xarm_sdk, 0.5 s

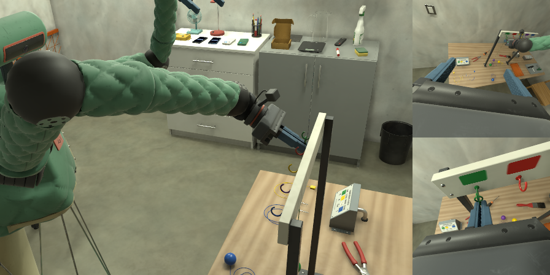R 786 -474 1277, 70 -51 -50, -59 -81 -1, 3. L 699 66 1517, 48 -73 -48, -83 -55 1, 110. Camera 359 -1274 1817, 20 84 -50, 97 -25 -4
right.set_servo_cartesian([785.7, -474.3, 1277.1, -179.2, -59.7, -36.8])
right.set_gripper_position(26)
left.set_servo_cartesian([699.0, 66.0, 1516.7, 179.2, -61.2, -55.9])
left.set_gripper_position(850)

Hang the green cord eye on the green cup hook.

right.set_servo_cartesian([786.4, -475.0, 1275.8, -179.3, -60.0, -36.8])
right.set_gripper_position(0)
left.set_servo_cartesian([698.8, 65.5, 1516.8, 179.3, -61.3, -56.0])
